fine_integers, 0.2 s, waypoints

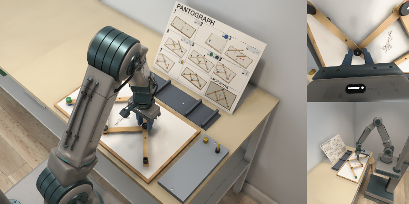R 447 78 853, 0 0 -100, -4 100 0, 33. Camera -96 -452 1853, 49 44 -76, 65 -76 -2
44745,7798,85317,-701,31376,-46,3334

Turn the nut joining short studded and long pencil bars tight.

44682,7733,85307,-3303,31264,63,1334
